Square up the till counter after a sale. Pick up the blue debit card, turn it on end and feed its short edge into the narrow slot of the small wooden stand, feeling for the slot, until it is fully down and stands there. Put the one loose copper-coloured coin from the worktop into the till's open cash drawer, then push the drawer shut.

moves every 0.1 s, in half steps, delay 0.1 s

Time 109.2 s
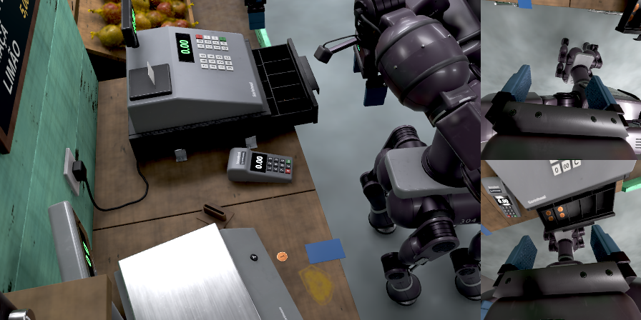C548 R497678531500600500494500600094e528648611 L554670447500600499494501600094e593657379

hold
R502496501 L498502499
R503488499e494512499 Le507492499
R504478500499500502500e493516496 L498502499e515482501
R504470500e498510495 L499502502e522470500
R506466501501500503500e504498491 Le526464502
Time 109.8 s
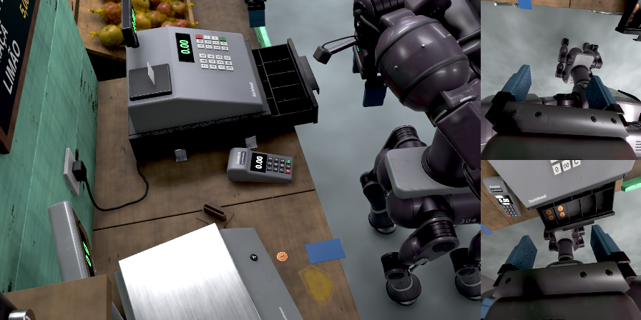C548 R497676531500600500494500600094e528650611 L553670447500600499494501600094e594656379

R503464499e511488488 Le532456503
R500464500e515482488 L498504499e534452504
R500458500e521476486 Le533448505
R502458501e522474484 Le531446505
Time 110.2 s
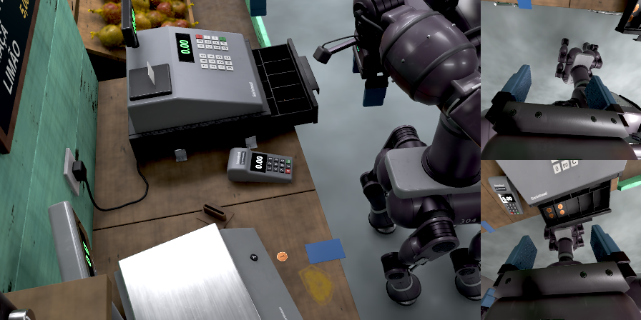C548 R498668531499600500494499600094e530648609 L553670447500600499494501600094e600647380

R500460500e523472485 Le530442506
R496464500e522472484 Le528444507
R496466500e520474483 Le523448507
R496470500e519476485 L500500500e517454506
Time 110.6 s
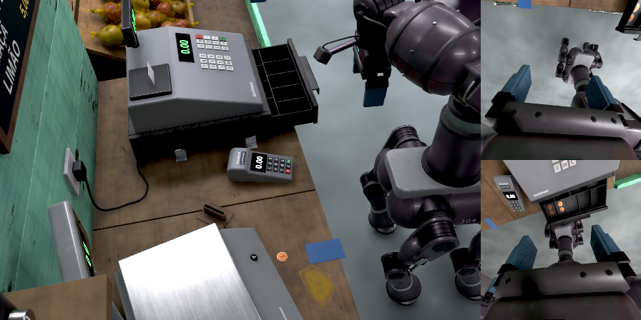C548 R499660531499600500494500600094e534642606 L554670447500600499494501600094e607636381

R496474500e515480488 L501498498e515460505
R496482500501500498500e510486489 Le511468505
R496490500e504496491 L500498500e507478504
R494496499e501502494 L497496501e504486502
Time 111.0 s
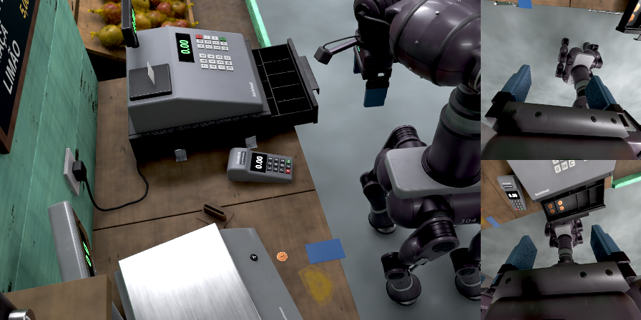C548 R498653531499600500494500600094e538638603 L554670447500600499494501600094e610627383

R498498499e499506497 L500496500
R500498500500500500500
hold
hold
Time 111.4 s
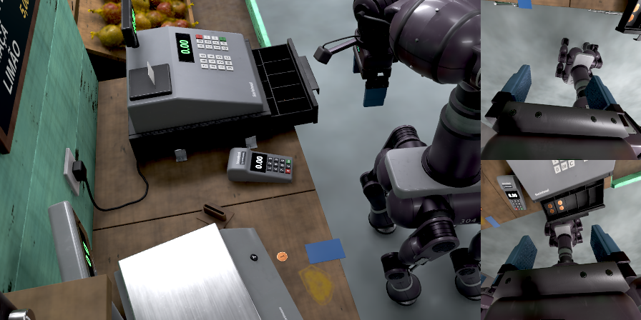C548 R497653531500600501494499600094e537639602 L554670447500600499494501600094e610626383

R503498499
L501502498499500502460
L500514491499504502460
L498532481496510503460
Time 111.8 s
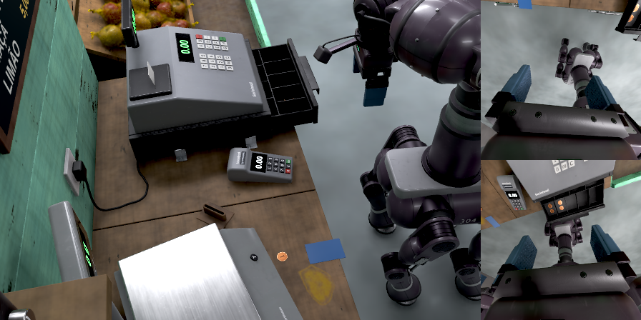C548 R497653531500600501494499600094e537638602 L554670447500600499494501600094e610626383

L497556470493520505500
L498576459492526507500
L497590452492528507460
L497596447491528509474
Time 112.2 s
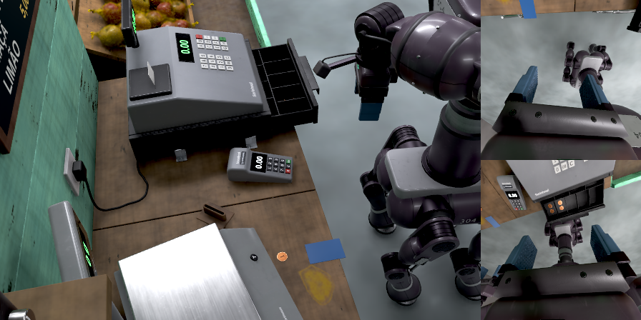C548 R497653531500600501494499600094e537639602 L553680442497600495506505600066e613630380

L498602445491528509500
L500602446491530509500
L502602447488530510500
L503600450488530510500
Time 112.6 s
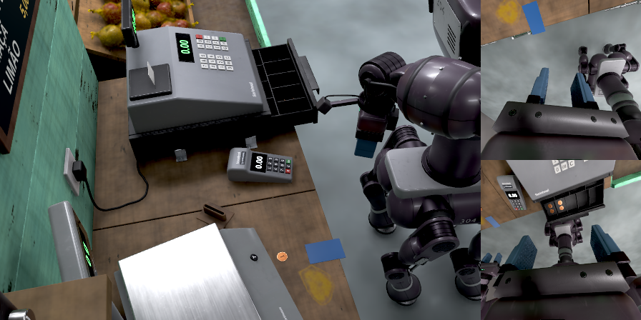C548 R497653531500600501494499600094e537639602 L553701431490599491526512596040e618638376

L505602451487528512500
L505602451485528512500
L506602452484530514500
L506596456483530516500
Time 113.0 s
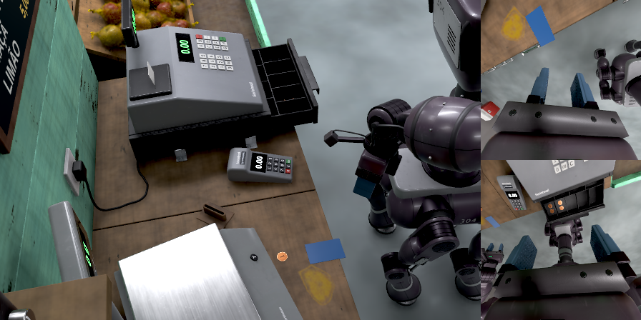C548 R497653531500600501494499600094e537639602 L554722420480597485544523587040e621643374

L507588463481528520500
L506574470480526521500
L504562475481524524500
L501552480480522526500
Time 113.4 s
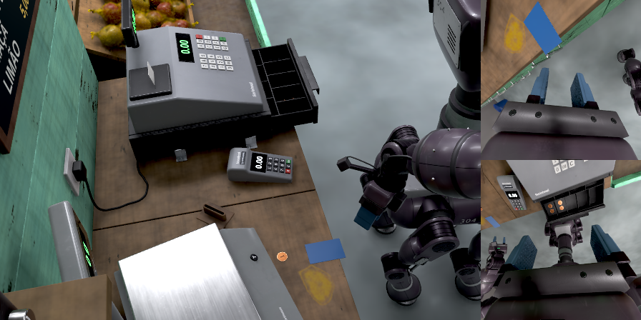C548 R497653531500600501494499600094e537639602 L555738413467592479555537575040e620646373

L498544486479522528500
L496536489478520529500
L494528490480520530500
L492522494482518531500
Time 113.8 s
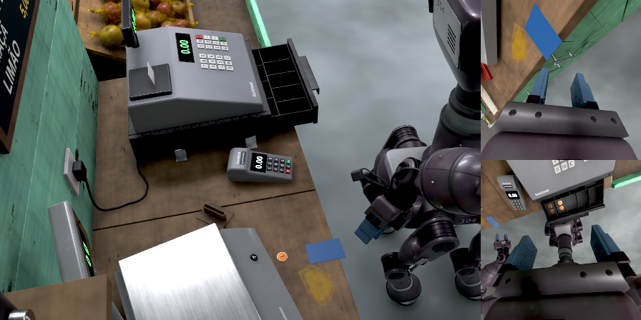C548 R497653531500600501494499600094e537639602 L555749409445579472557560557040e616651373

L491518496482518531500
L492516498480516530500
L490514497479516532500
L490512497479516532500
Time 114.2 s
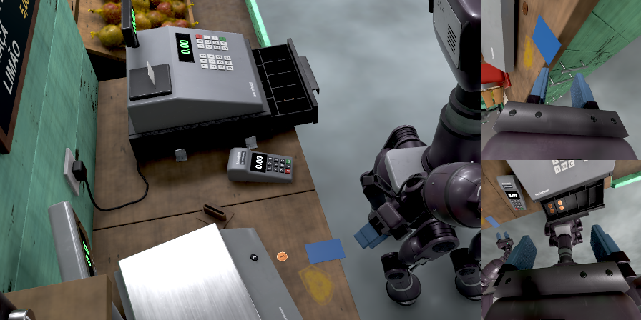C548 R497653531500600501494499600094e537638602 L554753408426561471548578541040e611658373

L490510497481516533500e482544500
L489508499482514531500e484544501
L488508501482514531500
L488506501479514532500
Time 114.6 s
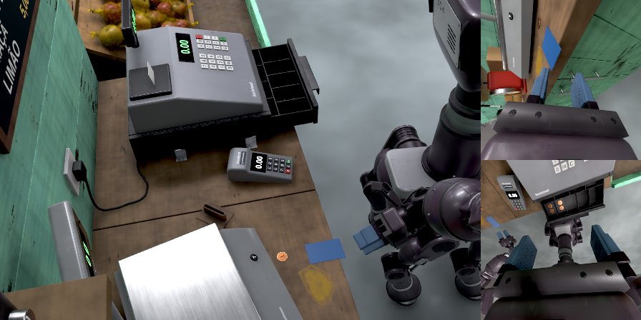C548 R497653531500600501494499600094e537638602 L552755408413541472535590526040e607667373

L488506501479514532500
L491502500482512531500
L493502501483512529500
L493502501486510524500
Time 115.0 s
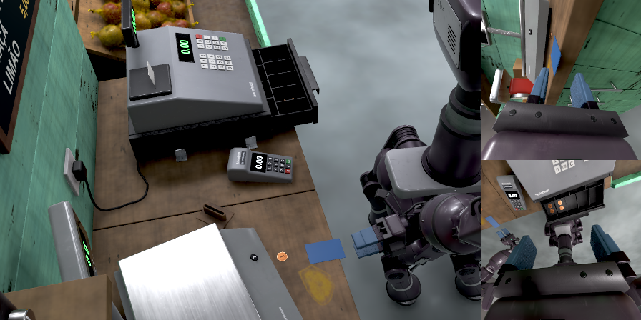C548 R497653531500600501494499600094e537638602 L550756408404518477516598510040e602676374

L495502502489506517500
L497500501494504508500
hold
L498500499499500502500
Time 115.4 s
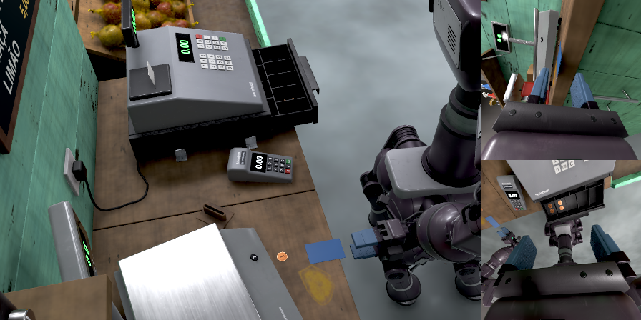C548 R497653531500600501494499600094e537638602 L548756408402501482500600500040e601681375

hold
hold
hold
hold
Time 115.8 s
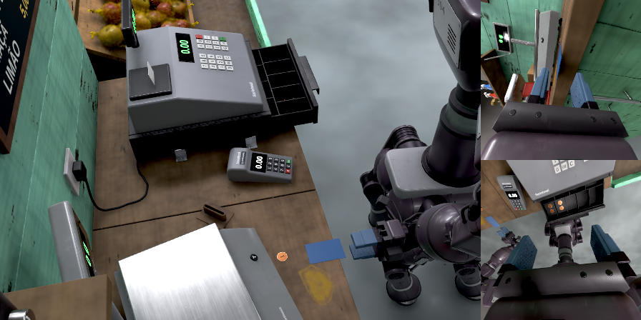C548 R497653531500600501494499600094e538638602 L548757408402500482500600500040e600681375

L490496497500500500480e492494503
L476496495
L464494495
L464496495
L471498495
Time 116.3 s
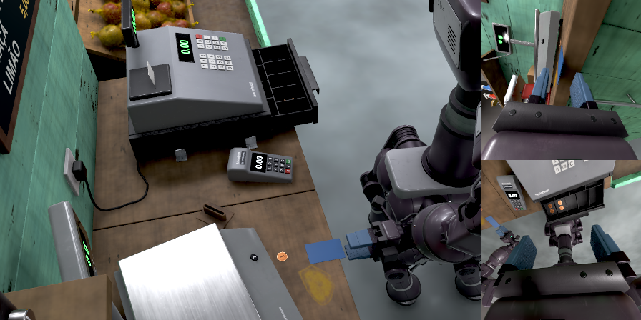C548 R497653531500600501494499600094e537638602 L544756407402500482500600500031e599680376

L479500496
L489500499
hold
hold
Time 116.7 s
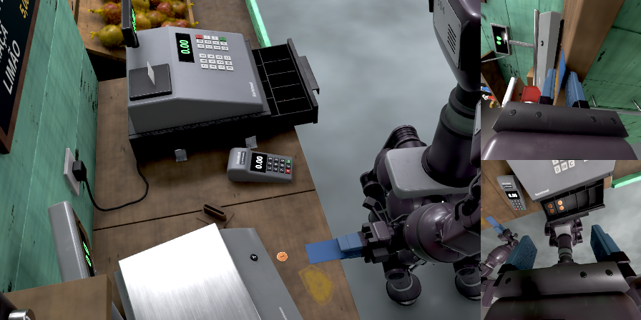C548 R497653531500600501494499600094e538638602 L540755406402500482500600500020e598680376

L500500500500500500480
hold
hold
hold
hold
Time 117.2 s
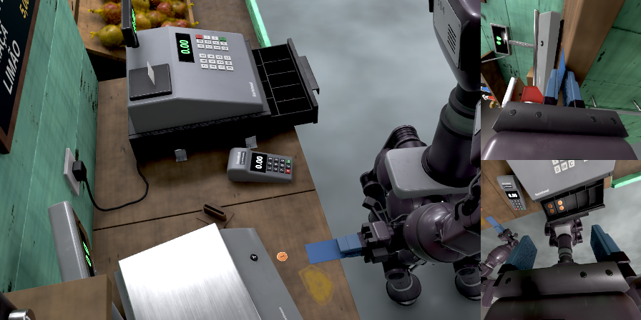C548 R497653531500600501494499600094e538638602 L540755406402500482500600500004e598680376

hold
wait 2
L499488502502498496500
L496472503504496493500
L487450507509492487500
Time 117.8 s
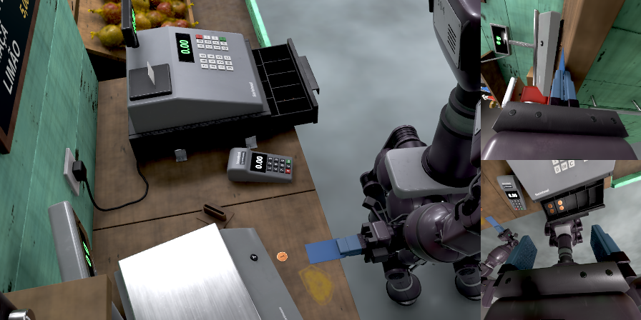C548 R497653531500600501494499600094e537638602 L540755406402501482501600500000e598679376

L481436511514490480500e522432491
L471424517518488473500e526420493
L462420521520486470500e530422495
L456426525522486471500e523434498
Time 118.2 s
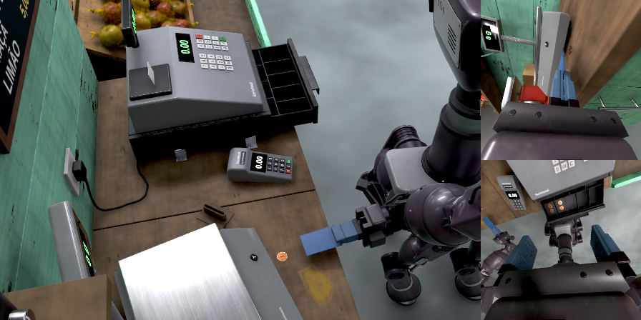C548 R497653531500600501494499600094e537638602 L536743408404515476513599510000e602666374

L454436524521486472500e509448504
L452448525520486470500e493458510
L444452526520484470500
L439456528521484468500
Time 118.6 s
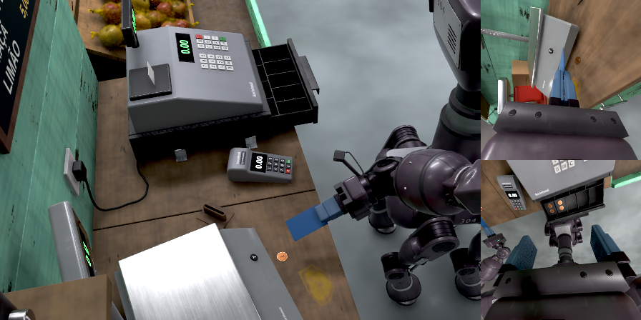C548 R497653531500600501494499600094e538638602 L527730413412538470531591526000e605655375

L437460527522484469500
L436468526522484471500
L436476524520484470500
L437480522521484468500
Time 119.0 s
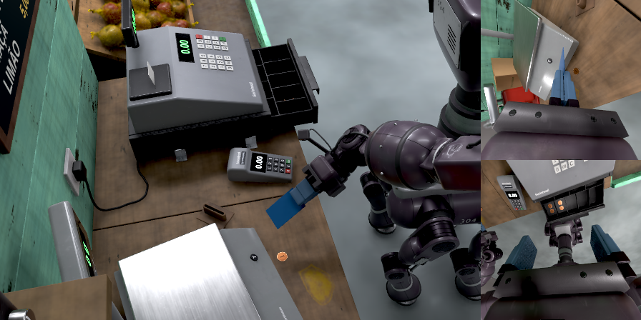C548 R497653531500600501494499600094e537638602 L514722418426560469545578543000e597649378

L438484520522484469500e444474535
L438488520522484469500e440480539
L438490520520484470500
L436494520521484468500
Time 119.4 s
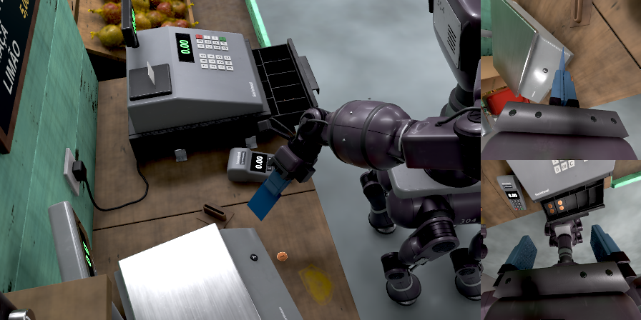C548 R497653531500600501494499600094e537638602 L503719422442577472554562558000e586645385

L436498520522484469500
L436502520522484471500
L437508518522484471500
L436514517520484470500
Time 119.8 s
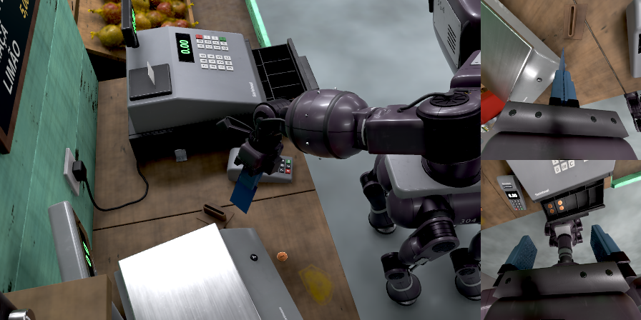C548 R497653531500600501494499600094e537638602 L488718426466592481558537573000e573645394

L434520516522486471500
L438524516521486472500e434540565
L445526511517488475500
L461528507512490481500
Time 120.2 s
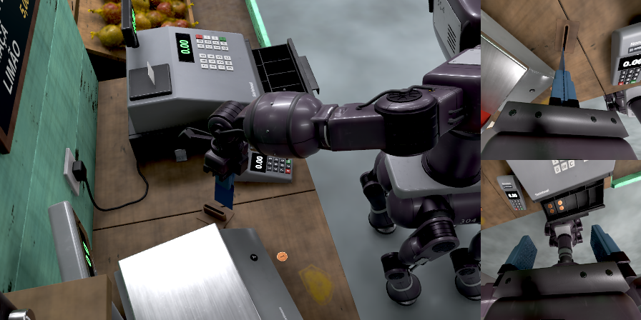C548 R497653531500600501494499600094e537638602 L475721429488599493555512583000e559653406

L473528504508492488500
L487522500505496494500
L491514500504498497500
hold
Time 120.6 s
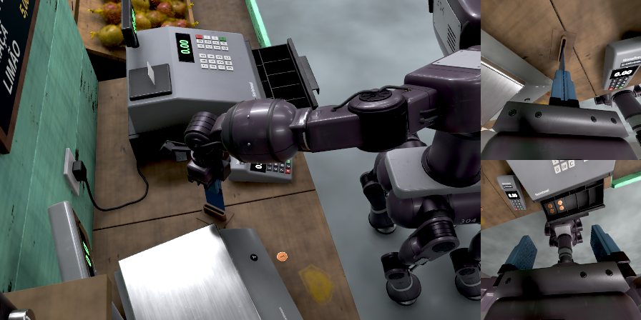C548 R497653531500600501494499600094e537638602 L468727430499600500551501586000e551660415

hold
hold
R500500500
L500500500
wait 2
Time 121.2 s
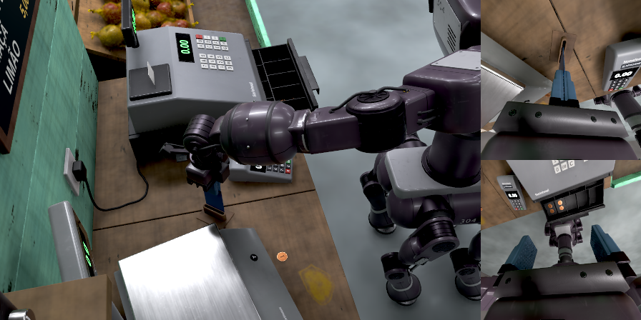C548 R497653531500600501494499600094e537638602 L468728430499600501551500586000e551661415

L498504504
L495510506
L495514506
L494516504
L496516503
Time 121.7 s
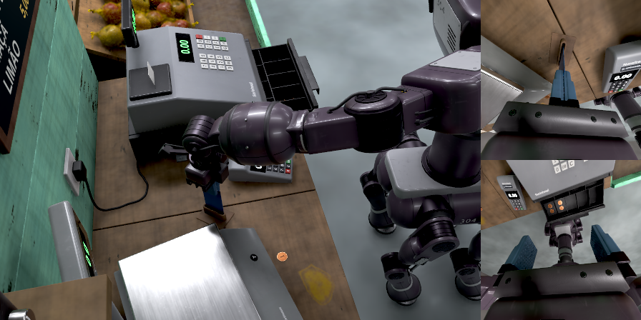C548 R497653531500600501494499600094e537638602 L467729431499600500551500586000e550663416

L496516503
L497514501
L500514500
hold
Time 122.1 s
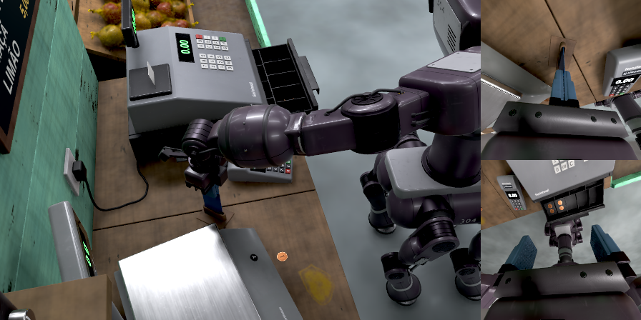C548 R497653531500600501494499600094e537638602 L466732432499600500551500586000e549665418

hold
L500500500
hold
hold
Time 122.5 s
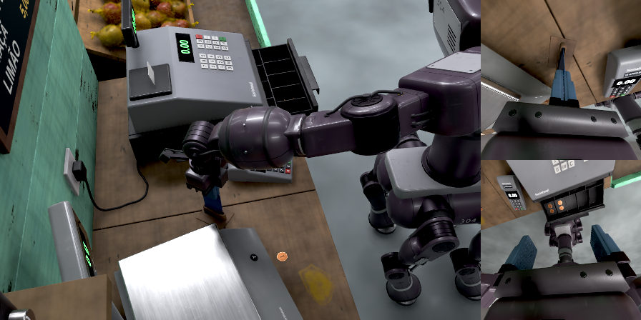C548 R497653531500600501494499600094e537638602 L467733432499600500551500586000e549665418

L500512500
L500522500
L500526500
L500520500
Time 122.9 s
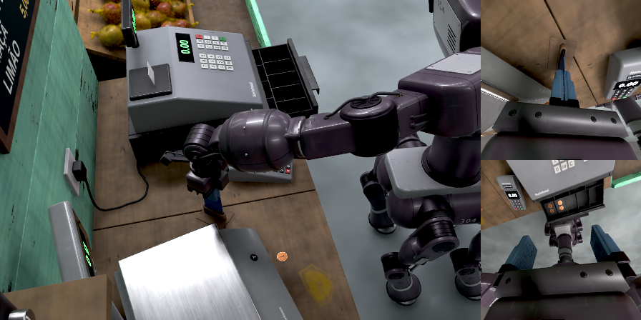C548 R497653531500600501494499600094e537638602 L467736432499600500551500586000e549667418

L500510500
hold
hold
hold
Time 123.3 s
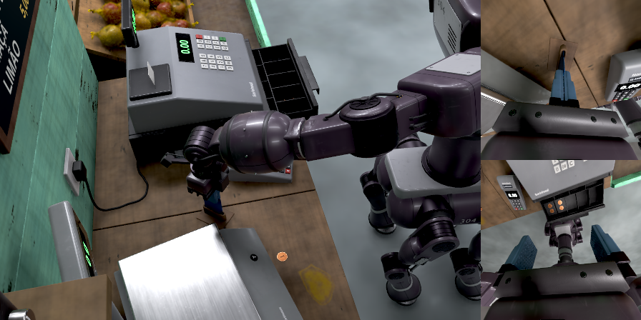C548 R497653531500600501494499600094e537638602 L467737432499600500551500586000e549668418

L501508498501500498536
hold
hold
L500504500
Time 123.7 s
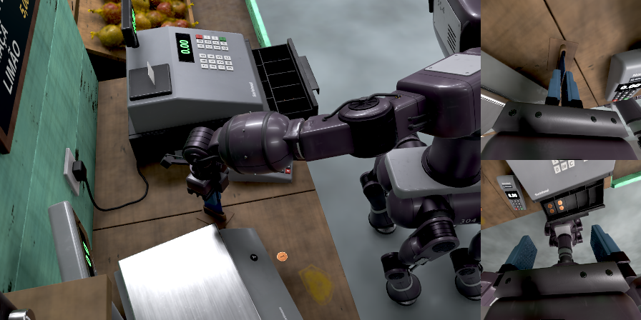C548 R497653531500600501494499600094e537639602 L467738431500600500551500586014e549668419

hold
hold
hold
hold
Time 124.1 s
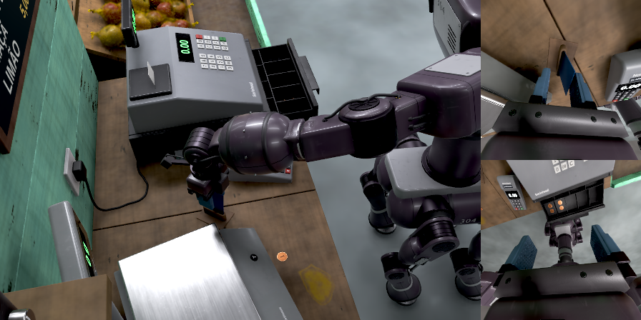C548 R497653531500600501494499600094e537638602 L467738432500600501551500586036e549669418

hold
hold
L500486500
L501474498e504478496
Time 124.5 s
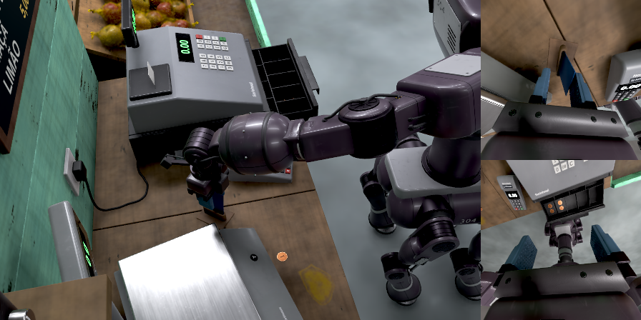C548 R497653531500600501494499600094e537638602 L467738432500600501551500586036e549669418

L512454490499504502500e513462479
L529448479500512500500e526456462
L554462460500522500500
L576490442500530500500
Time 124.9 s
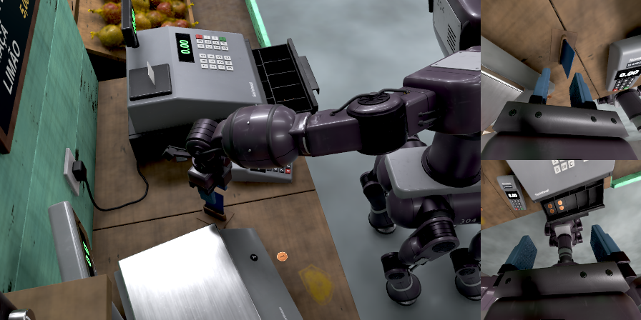C548 R497653531500600501494499600094e537638602 L470729429499600500555500583036e551662414

L588506432500536500500
L589506430500538500500
L590506431500538500500e577480427
L589510435500536500500e577482436
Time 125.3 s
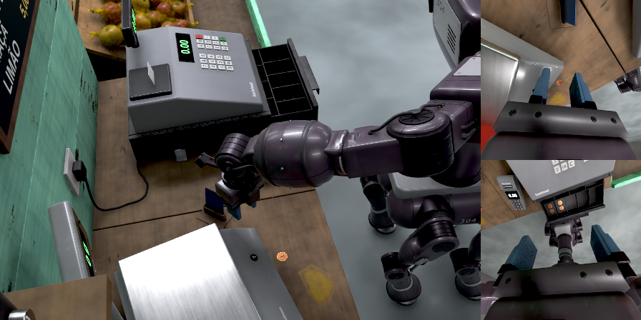C548 R497653531500600501494499600094e537638602 L488729416499600500574501567036e566657397

L580524439501536498500e566492448
L567542446499532497500
L551560461498522499500
L535570475500512500500
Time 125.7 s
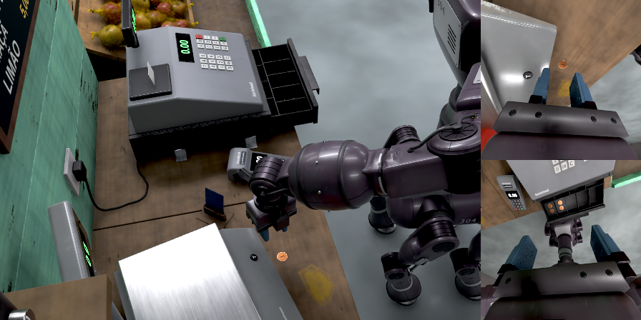C548 R497653531500600501494499600094e537639602 L504735404500600500588500547036e580655386

L521566486500506500500
L511556492
L504538497500502500500
L503524499
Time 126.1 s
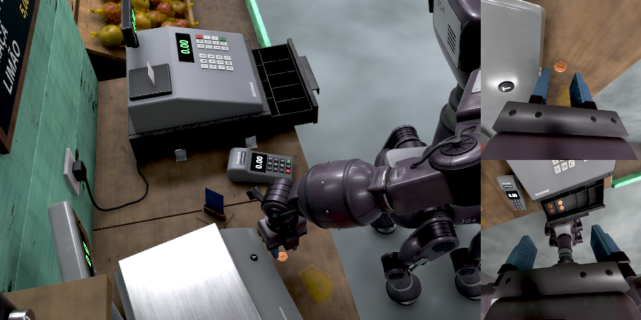C548 R497653531500600501494499600094e537638602 L508748402500600500590500544036e582660384

L500510500
hold
hold
hold
hold
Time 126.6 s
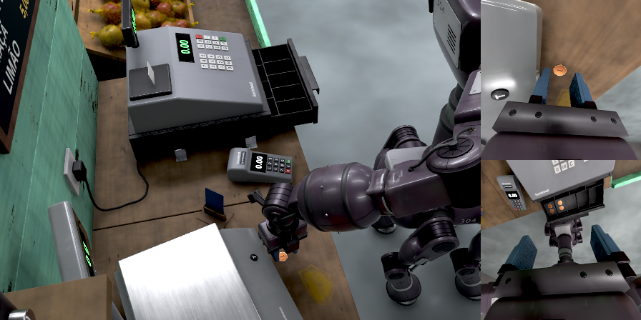C548 R497653531500600501494499600094e537638602 L508750402500600500590500543036e581662384

L499512497
L499522497
L498530499e487510507
L497528501
L499520502
